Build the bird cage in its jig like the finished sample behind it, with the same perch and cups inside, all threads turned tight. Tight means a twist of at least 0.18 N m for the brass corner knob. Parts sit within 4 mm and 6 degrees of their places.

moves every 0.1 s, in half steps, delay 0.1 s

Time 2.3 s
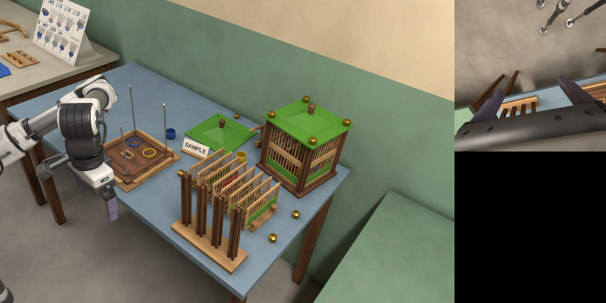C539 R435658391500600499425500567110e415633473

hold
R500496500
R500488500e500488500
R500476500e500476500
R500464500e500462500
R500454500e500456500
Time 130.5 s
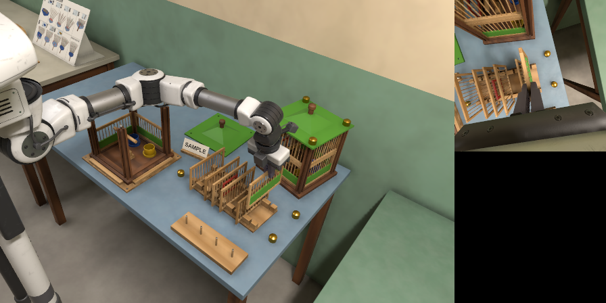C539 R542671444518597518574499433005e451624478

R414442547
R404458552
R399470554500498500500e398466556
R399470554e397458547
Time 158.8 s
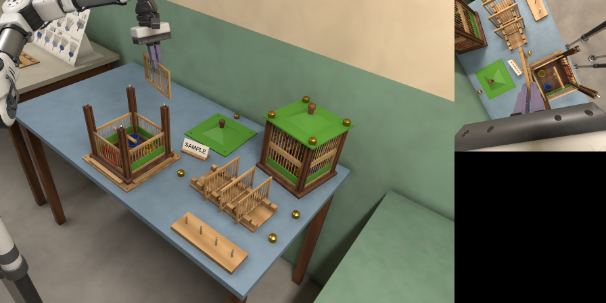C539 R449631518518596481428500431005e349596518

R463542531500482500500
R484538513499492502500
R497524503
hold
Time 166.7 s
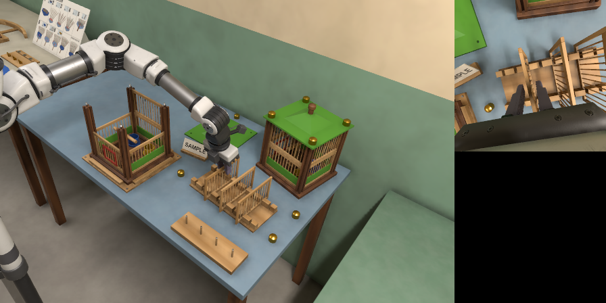C539 R511700473518597518574499433017e424612499

hold
hold
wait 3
R500472500
R500440500
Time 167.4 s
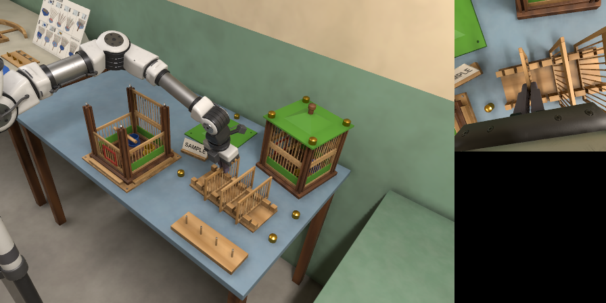C539 R511700473518597518574499433005e424611499

R500406500
R498390499
R497380501
R497378503
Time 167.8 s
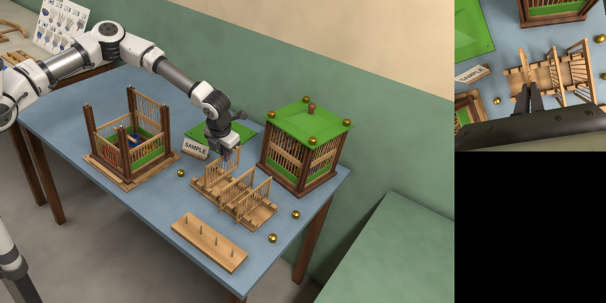C539 R511681473518597518574499432005e420600499

R486382508e475454504
R474386514e466472517
R455394524499498502500e454490532
R439404531e442488536
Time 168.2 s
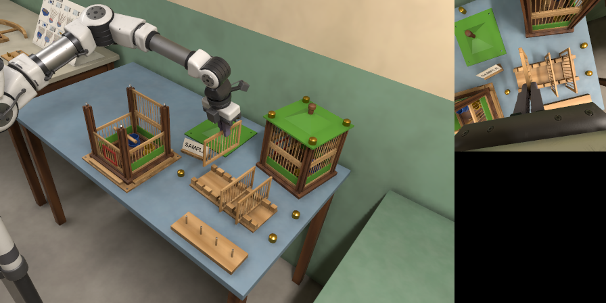C539 R507658475518597518574499432005e413593502

R426418539502498501500e431498543
R414432543502498501500e420494543
R405446548e408488541
R399458552499498502500e397482536
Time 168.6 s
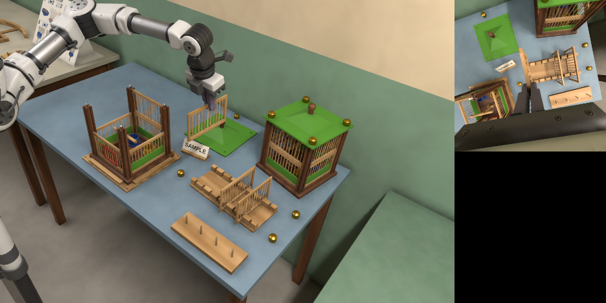C539 R492642482518597518575499433005e397591511

R394472555499498502500e392490532
R392480554
R392486554499498502500
R392488554
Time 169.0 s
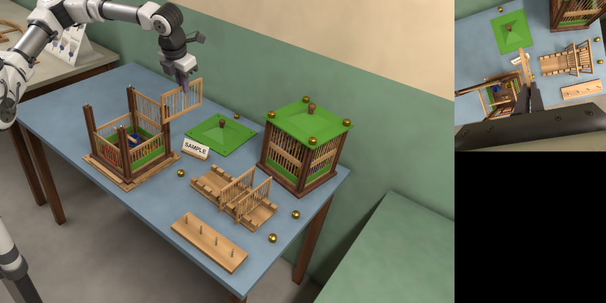C539 R471636493517597519575499434005e375590516

R392490556500498500500
R392490556500496500500
R392490556e384520497
R392490554e390524491
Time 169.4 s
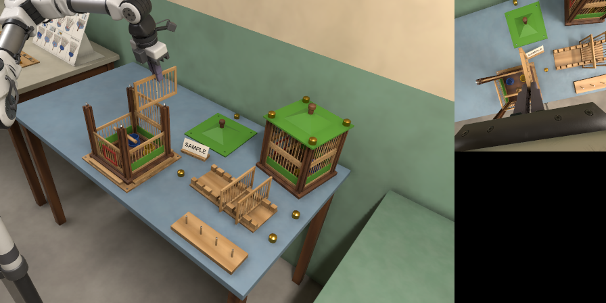C539 R450633504518597519576499436005e351592517

R392488554e387520482
R392488554499498502500e385512470
R392490554e390514463
R395496553
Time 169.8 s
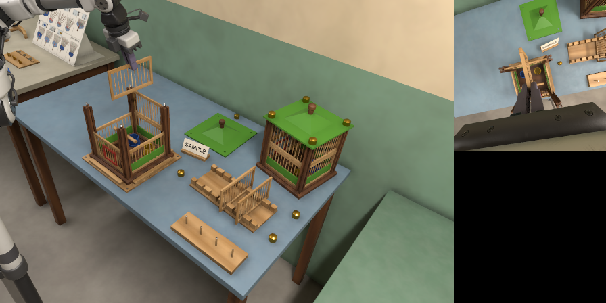C539 R429631515517597519577499436005e328596512

R408514547
R426532539500498500500
R455544524
R479540509
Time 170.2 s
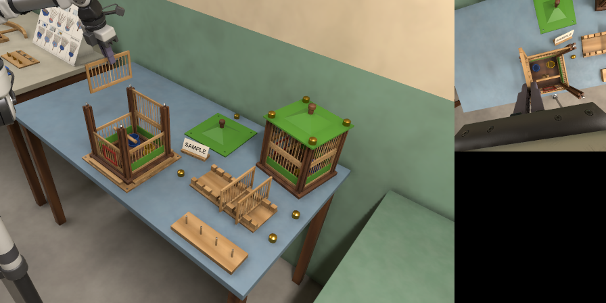C539 R411634524517597519577499437005e314603506

R495526502
hold
hold
hold
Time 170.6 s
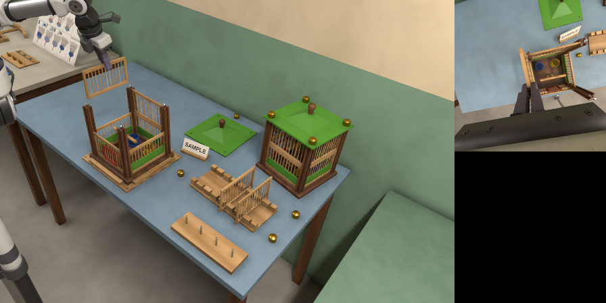C539 R410639525517597519578499437005e313605506

R503514499
R502526501
R502530501
R500522500
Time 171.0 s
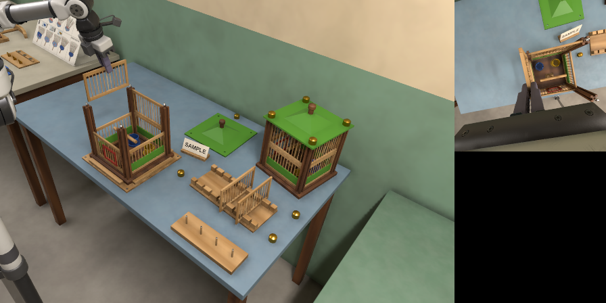C539 R410643525517597519578499437005e312607506

R500514500
R500512500
R500510500
R500510500
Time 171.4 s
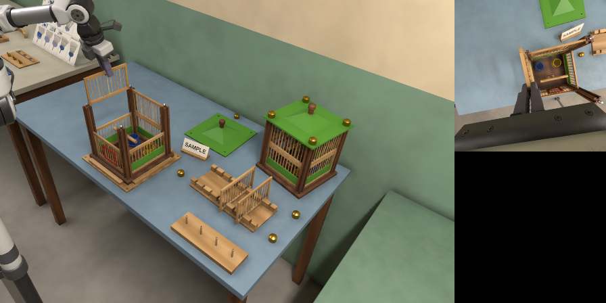C539 R410646525517597519578499437005e312608506

R500506500
hold
hold
R500522500
R500544500
